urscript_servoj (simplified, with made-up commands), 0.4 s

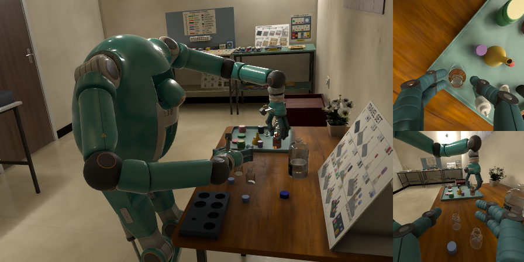R joints 34 55 -47 101 144 -44 -7, 387 -61 130, 1 99 -16, 100 -1 -1, 63, tips 0 -40 145, 12 39 147, -12 39 147. L joints 56 55 -48 92 69 -89 -4, 486 274 60, 0 0 -100, -69 72 0, 42, tips 0 30 145, 12 -29 147, -12 -29 147. Torso joints 472. Base. Camera 627 -1092 587, -32 88 -34, 95 31 -8
right: servoj([0.5974, 0.9633, -0.8130, 1.7570, 2.5146, -0.7713, -0.1278])
right: rq_move(128)
right: set_thumb([0.000, -0.040, 0.145])
right: set_index([0.012, 0.039, 0.147])
right: set_middle([-0.012, 0.039, 0.147])
left: servoj([0.9808, 0.9683, -0.8355, 1.6101, 1.2082, -1.5575, -0.0658])
left: rq_move(170)
left: set_thumb([0.000, 0.030, 0.145])
left: set_index([0.012, -0.029, 0.147])
left: set_middle([-0.012, -0.029, 0.147])
set_torso([0.472])
set_base([0.000, 0.000, 0.0000])

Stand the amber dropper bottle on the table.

right: set_middle([-0.012, 0.040, 0.147])
left: servoj([0.9631, 0.9555, -0.8452, 1.5941, 1.1875, -1.5319, -0.0732])
left: rq_move(171)
set_base([0.000, 0.000, -0.0001])
